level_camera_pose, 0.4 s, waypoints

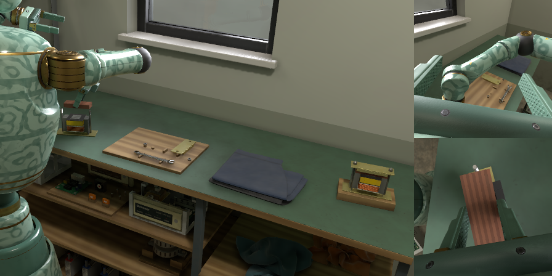R -483 675 1744, -42 91 2, 5 0 100, 40. L -515 344 1649, 97 18 13, 11 15 -98, 110. Base. Camera 815, 3 42 91, 100 -7 0
R379669686458591502505500600040 L371586662597518513511515402110 B500500500

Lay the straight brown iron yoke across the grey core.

R377670687458591500499499600000 L371586662598518513511515402110
